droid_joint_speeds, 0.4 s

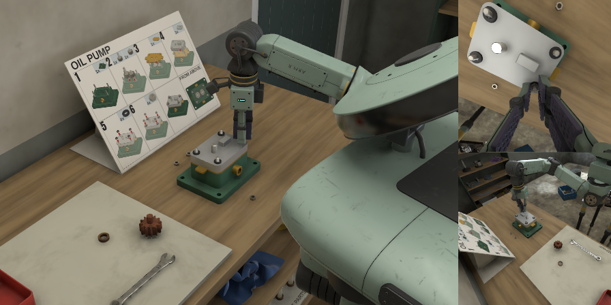R joints 75 110 -72 97 -68 105 -14, 665 -185 108, 0 0 -100, 66 -75 0, 12. Torso joints 581. Base. Camera -154 598 848, 61 -55 -57, -67 -75 1

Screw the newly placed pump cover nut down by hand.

[0.06, 0.20, -0.16, 0.00, 0.17, -0.20, 1.96, 1.00, 0.000, 0.000, 0.000, 0.000]
